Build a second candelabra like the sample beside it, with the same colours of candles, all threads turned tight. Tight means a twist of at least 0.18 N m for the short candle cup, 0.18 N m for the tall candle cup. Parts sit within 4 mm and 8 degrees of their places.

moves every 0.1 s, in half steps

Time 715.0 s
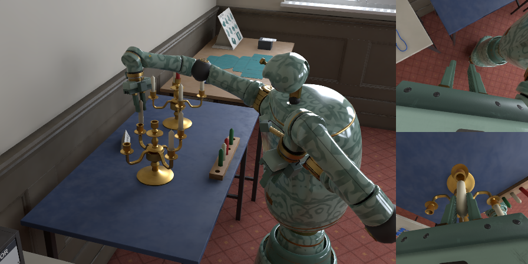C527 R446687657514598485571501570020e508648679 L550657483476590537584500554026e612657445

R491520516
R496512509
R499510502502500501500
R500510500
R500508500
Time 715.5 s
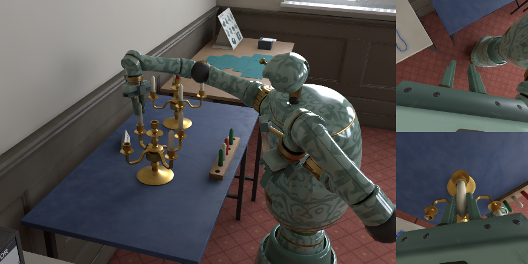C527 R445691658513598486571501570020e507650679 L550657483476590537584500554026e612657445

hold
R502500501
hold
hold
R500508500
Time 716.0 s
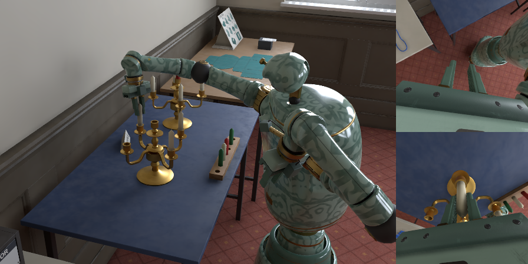C527 R445691658513598486571501570020e508650680 L550657483476590537584500554026e612657445

R500518500
R502520501
R502514501
hold
hold
hold
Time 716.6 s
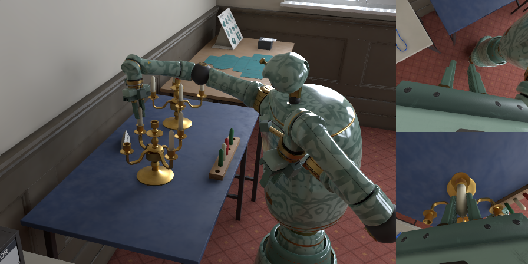C527 R445695658513598486571501570020e508652680 L550657483476590537584500554026e612657445

R502500501500500500518
hold
hold
hold
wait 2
R500466500
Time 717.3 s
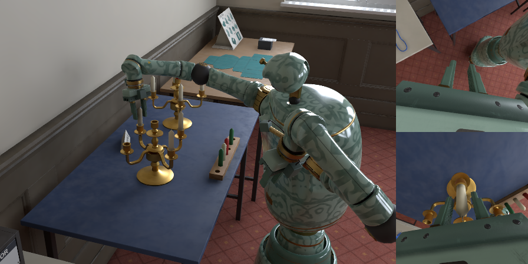C527 R445695659513598486571501570038e508652681 L550657483476590537584500554026e612657445

R502434501500500500505
R513416506500502500500
R531422514499504497500
R570450529498510495500
R606482537494516493500
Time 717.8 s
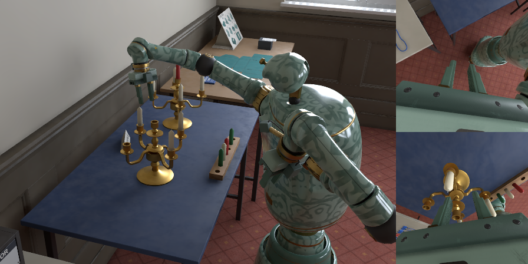C527 R455678662514598484575500566043e512644684 L550657483476590537584500554026e612657445

R628514527494520495500
R626534508495520496500
R603542491497518497500
R573538485497512497500
R540524489497506497500
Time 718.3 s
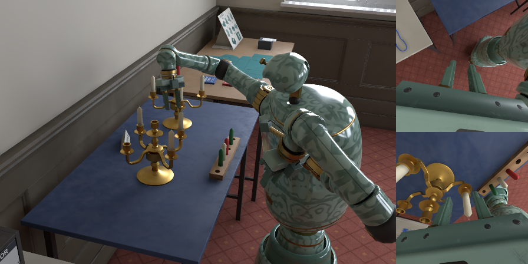C527 R480686662513597479584501555043e532655706 L550657483476590537584500554026e612657445

R515510496499502497500
hold
hold
B500500499
B503504492
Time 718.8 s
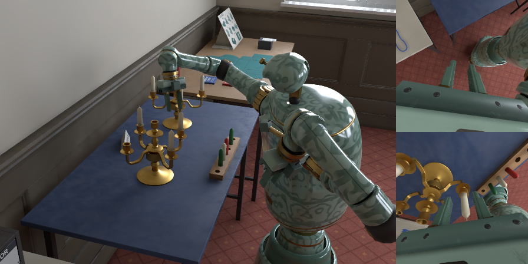C527 R481687662514597478584500554043e533656707 L550657483476590537584500554026e612657445

B507512477
B513521460
B518528446
B522533436
B524536430
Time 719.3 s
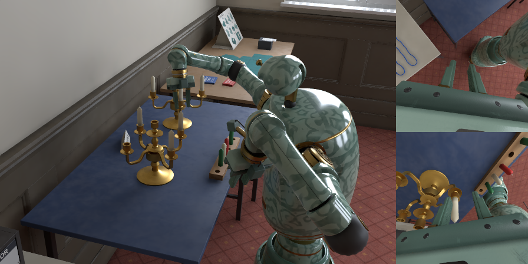C527 R490687670510597476592500538043e547656705 L527657481483590541592500538026e586657434

B525537428
B524535430
B521532436
B517527448
B513520461
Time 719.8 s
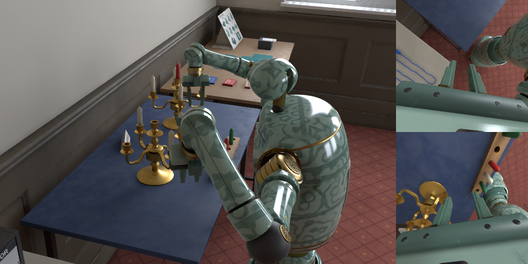C527 R504687677504597475599500517043e569656697 L497657485493590543599500516026e542657425

B508512478
hold
hold
hold
hold
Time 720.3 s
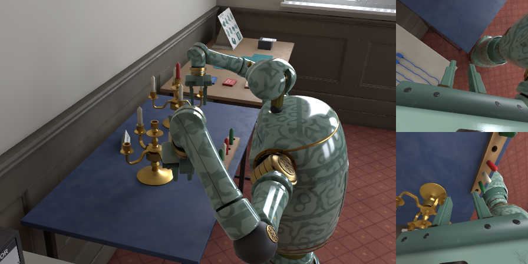C527 R506687677504597475599500514043e572656696 L494657486494590543599500514026e535657425

hold
hold
hold
R516518485500504500500
R532538468500508500500
R550556457502512501500
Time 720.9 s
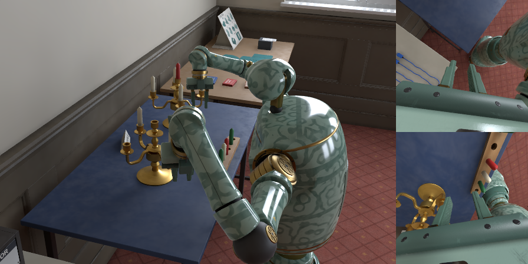C527 R508691674503597475599500512043e575658696 L494657485494590543599500514026e535657425

R563566454502512501500
R570574452503512499500
R573576456504512500500
R572576462504512500500
R571570468504512500500
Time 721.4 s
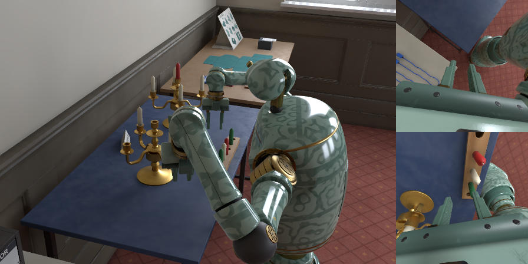C527 R525710662500598478600500501043e594664695 L494657485494590544599500514026e535657425

R560556479504508500500
R546540486502506501500
R525522494
R510508498
hold
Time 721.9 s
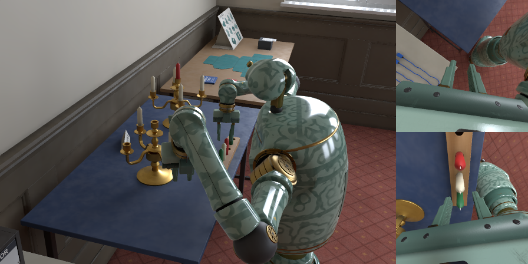C527 R535719659499598480600500496043e604665693 L494657485494590543599500514026e535657425

hold
R499524502502500501500e497510503
R497550503
R497562501
R500560500
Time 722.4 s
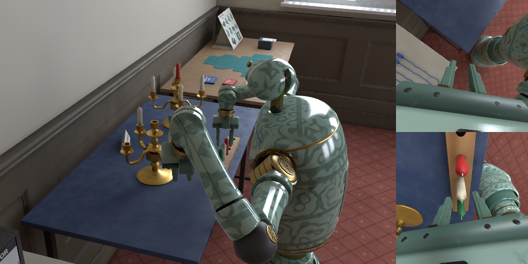C527 R535728659499598481600500496043e603666693 L494657486494590543599500514026e535657425

R501548498
R502534501
R502516501
hold
hold
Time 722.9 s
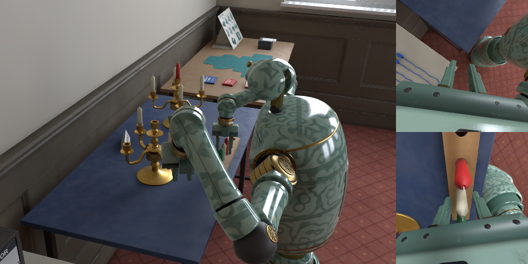C527 R535736659499598481600501496043e602666694 L494657485494590543599500514026e535657425

R501500498500500500470
hold
hold
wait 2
R502498501500500500492
hold
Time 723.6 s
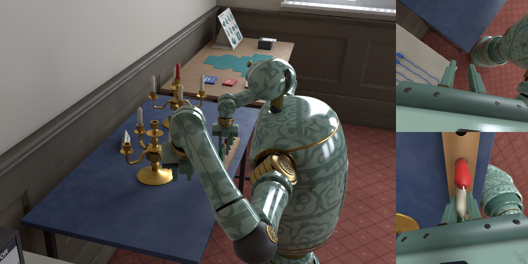C527 R535736659499598481600501496020e602666694 L494657485494590543599500514026e535657425

hold
R500500500
R500496500
R500472500
R500446500
R500432500
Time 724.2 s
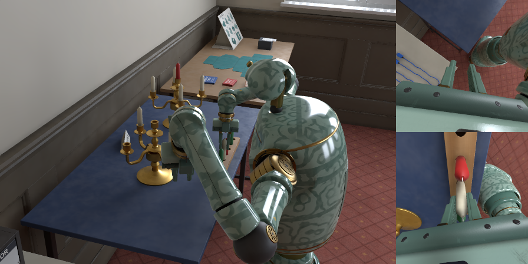C527 R535728659498598481600501495020e603666693 L494657485494590543599500514026e535657425

R500426500
R500416500
R495408498
R472410479
R446420458498500499500
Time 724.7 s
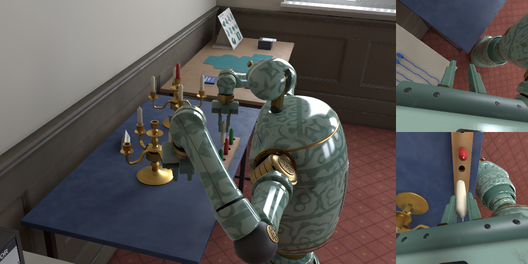C527 R531706657498598481600501495020e600664694 L495657485494590543599500514026e535657425

R417438441
R399452428496502498500
R390458424e346462492
R389456426
R388452432498502504500
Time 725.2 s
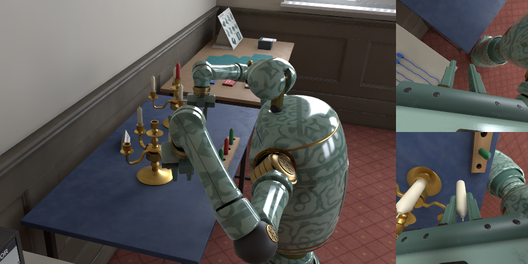C527 R505694639500598479600499495020e564656694 L494657486494590543599500514026e535657425

R385452433
R384452437
R383452438499502502500
R381452442499504502500
R378456445
